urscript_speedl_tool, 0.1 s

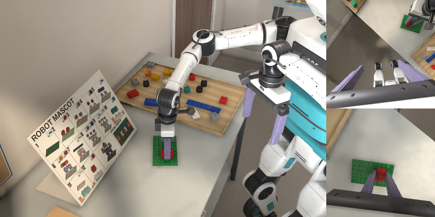R 12 976 946, 0 100 0, 1 0 -100, 34. L 297 724 811, 0 100 0, -42 0 91, 128. Base. Camera 1001, 0 63 78, 100 0 0

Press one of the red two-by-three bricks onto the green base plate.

speedl(in_tool([0.000, 0.000, 0.000, 0.00, 0.00, 0.00]), a=5) # right
rq_move(135) # right
speedl(in_tool([0.000, 0.000, 0.000, 0.00, 0.00, 0.00]), a=5) # left
rq_move(0) # left
set_base([0.000, 0.000, 0.00])
